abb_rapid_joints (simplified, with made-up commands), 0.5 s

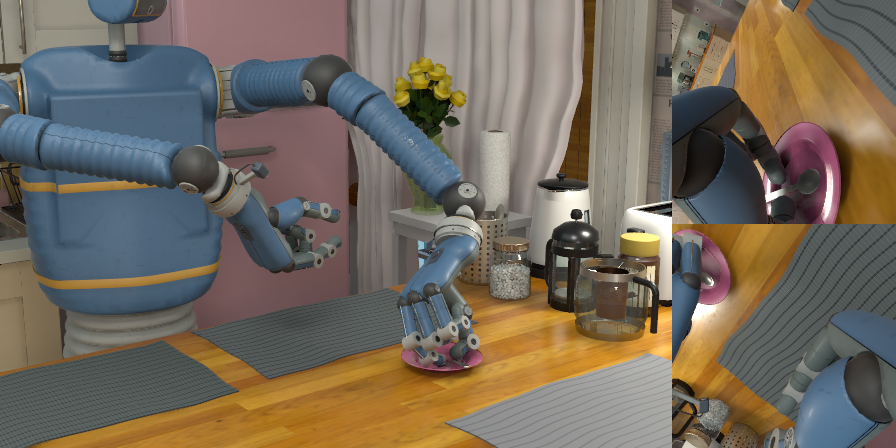R joints 88 7 84 61 140 57 -75, 691 278 212, -33 94 -2, 6 0 -100, 10, tips 26 49 198, 29 100 200, 11 70 120, -18 65 106. L joints 102 7 -23 50 -94 50 34, 951 405 15, 46 13 -88, -34 94 -4, 6, tips 29 -52 176, 32 -98 178, 11 -70 119, -18 -64 107. Torso joints 375. Camera 2398 -384 627, -91 36 -22, 37 93 -1
T_ROB_R: MoveAbsJ [88.3,6.8,83.5,60.8,140.2,56.7,-75.2], v10, fine, tool0;
T_ROB_R: g_MoveTo 9.5;
T_ROB_R: Set_thumb [26.4,49.5,198.2];
T_ROB_R: Set_index [28.7,99.6,199.7];
T_ROB_R: Set_middle [10.6,70.3,119.7];
T_ROB_R: Set_ring [-18.4,64.6,106.3];
T_ROB_L: MoveAbsJ [101.6,7.3,-22.6,50.0,-93.5,50.3,34.2], v10, fine, tool0;
T_ROB_L: g_MoveTo 5.7;
T_ROB_L: Set_thumb [29.4,-52.2,175.6];
T_ROB_L: Set_index [32.3,-97.9,178.3];
T_ROB_L: Set_middle [10.7,-69.8,119.2];
T_ROB_L: Set_ring [-18.3,-64.4,106.6];
Set_torso [375.1];

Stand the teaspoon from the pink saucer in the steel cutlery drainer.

T_ROB_R: g_MoveTo 9.8;
T_ROB_R: Set_thumb [26.1,49.5,198.0];
T_ROB_R: Set_index [29.2,99.6,200.2];
T_ROB_R: Set_middle [10.3,70.2,118.8];
T_ROB_R: Set_ring [-18.4,64.9,106.1];
T_ROB_L: MoveAbsJ [101.5,7.3,-22.5,49.9,-93.5,50.4,34.2], v10, fine, tool0;
T_ROB_L: g_MoveTo 0.0;
T_ROB_L: Set_thumb [29.4,-57.2,175.7];
T_ROB_L: Set_index [32.3,-92.9,178.3];
T_ROB_L: Set_middle [10.6,-69.9,118.4];
T_ROB_L: Set_ring [-18.3,-64.6,106.5];
